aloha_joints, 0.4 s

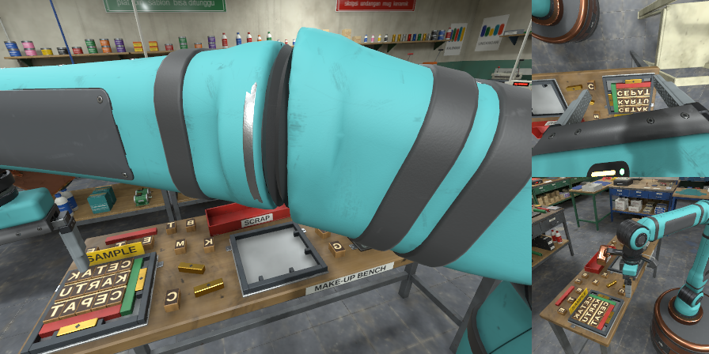R joints -48 -4 93 0 91 48, 437 412 243, 0 0 -100, 0 100 0, 110. Camera 71 209 498, 82 -37 -43, -43 -90 -5
[-0.832, -0.062, 1.619, -0.001, 1.583, 0.832, 1.00]

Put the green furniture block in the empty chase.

[-0.812, -0.073, 1.615, -0.001, 1.601, 0.811, 0.56]
